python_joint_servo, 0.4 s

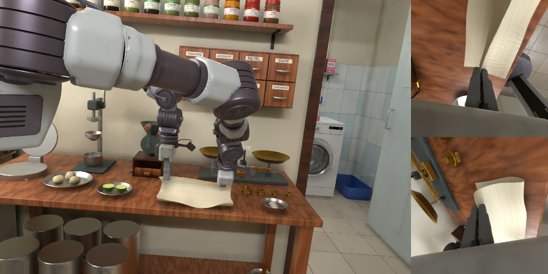R joints 84 10 -122 59 -19 3 -166, 716 12 60, 44 45 -78, -56 -55 -63, 2. L joints 92 17 -121 72 -61 10 101, 583 157 57, 0 0 -100, -72 -70 0, 2. Torso joints 786. Camera -44 -641 438, 69 69 -20, 71 -70 8
right.servo_j([1.457, 0.167, -2.134, 1.023, -0.335, 0.050, -2.895])
right.gripper.move(0.002)
left.servo_j([1.600, 0.297, -2.104, 1.255, -1.071, 0.180, 1.770])
left.gripper.move(0.002)
torso.move(0.786)

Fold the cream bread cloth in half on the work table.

right.servo_j([1.356, 0.117, -2.156, 0.877, -0.255, 0.082, -2.934])
right.gripper.move(0.004)
left.servo_j([1.513, 0.265, -2.128, 1.138, -1.019, 0.173, 1.713])
left.gripper.move(0.005)
